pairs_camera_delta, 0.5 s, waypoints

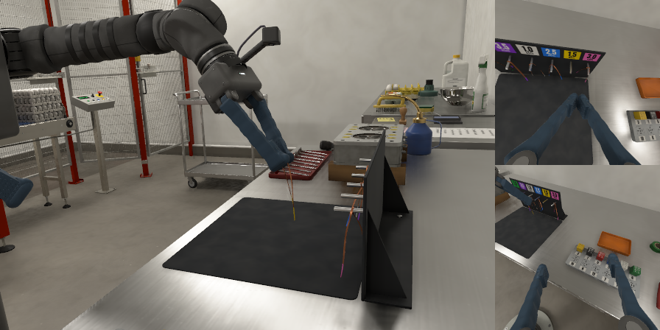R -239 33 355, 80 58 17, 16 7 -99, 124. L 48 -8 579, 52 83 -17, -52 15 -84, 0. Camera 299, -5 -97 -25

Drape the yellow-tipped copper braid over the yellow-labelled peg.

L: position x=+59 y=-5 z=-12 rotation rx=-2.0 ry=+16.5 rz=-7.7
